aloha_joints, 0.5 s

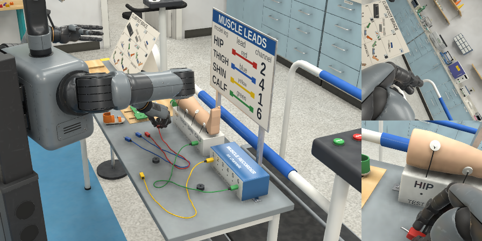R joints 80 23 -90 86 -141 73 -47, 555 89 40, 20 32 -93, 84 -54 -1, 7, tips 17 36 123, 25 59 124, 6 59 124, -13 42 57. L joints -14 24 47 132 -98 63 -111, 441 331 390, 60 -80 -2, -78 -59 21, 96, tips 17 13 122, 29 -106 123, 6 -107 125, -18 -107 121. Torso joints 656. Base. Camera -548 -1249 941, 60 66 -46, 74 -67 0
[-0.238, 0.425, 0.826, 2.301, -1.707, 1.104, -1.934, 1.00, 0.017, 0.013, 0.122, 0.029, -0.106, 0.123, 0.006, -0.107, 0.125, -0.018, -0.107, 0.121, 1.397, 0.409, -1.572, 1.496, -2.457, 1.270, -0.814, 0.07, 0.017, 0.036, 0.123, 0.025, 0.059, 0.124, 0.006, 0.059, 0.124, -0.013, 0.042, 0.057, 0.656, 0.000, 0.000, 0.000]

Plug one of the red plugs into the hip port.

[-0.238, 0.425, 0.826, 2.302, -1.707, 1.104, -1.934, 1.00, 0.017, 0.013, 0.122, 0.029, -0.106, 0.124, 0.006, -0.107, 0.125, -0.018, -0.107, 0.121, 1.348, 0.402, -1.498, 1.526, -2.489, 1.388, -0.493, 0.00, 0.021, 0.062, 0.112, 0.024, 0.045, 0.119, 0.006, 0.047, 0.118, -0.013, 0.041, 0.058, 0.656, 0.000, 0.000, 0.000]
